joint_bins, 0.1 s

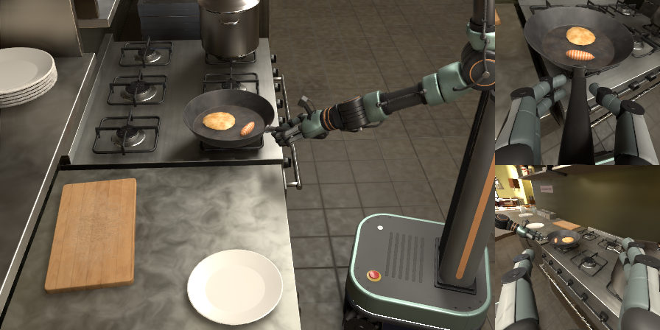R joints 2 40 62 129 -79 -24, 486 -351 290, 46 88 -13, 89 -45 10, 126, tips 0 -75 146, 12 74 147, -12 74 147. L joints -18 -1 80 68 -13 19, 459 181 76, 82 -21 -53, -21 -98 7, 34, tips 0 26 146, 12 -25 147, -12 -25 147. Torso joints 889. Camera 194 1445 974, 22 -75 -62, -96 -27 -1

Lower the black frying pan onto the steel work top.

128 128 128 128 128 128 255 128 128 128 128 128 128 128 128 128 128 128 128 128 128 128 50 128 126 128 128 129 128 128 129 128 128
